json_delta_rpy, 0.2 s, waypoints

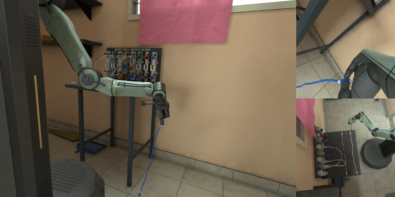R 355 -528 549, 6 -22 -97, 99 13 4, 1, tips 23 41 129, 25 68 131, 8 53 79, -13 50 71. Base. Camera -565 -648 887, 95 23 -20, 24 -97 5

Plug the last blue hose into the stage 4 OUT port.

{"arm": {"position": {"x": 0.0, "y": -0.1, "z": 20.7}, "grip": 0.00, "thumb": {"thumb_x": -0.4, "thumb_y": 2.9, "thumb_z": -1.3}, "index": {"index_x": 0.6, "index_y": -3.7, "index_z": -2.0}, "middle": {"middle_x": 0.0, "middle_y": 0.0, "middle_z": -0.4}, "ring": {"ring_x": 0.0, "ring_y": 0.0, "ring_z": -0.5}}, "base": {"forward": -0.1, "left": 0.0, "turn_left": 0.0}}
